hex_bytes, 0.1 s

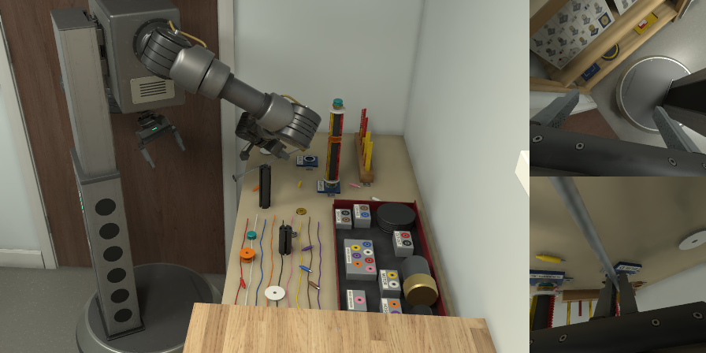R 77 979 1696, 56 72 40, -58 0 81, 7. L -325 1007 1734, 41 89 -19, -80 25 -55, 110. Base. Camera 1814, 1 53 85, 100 -1 0

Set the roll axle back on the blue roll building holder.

800800800800800800FFF800800800800800800000800800800
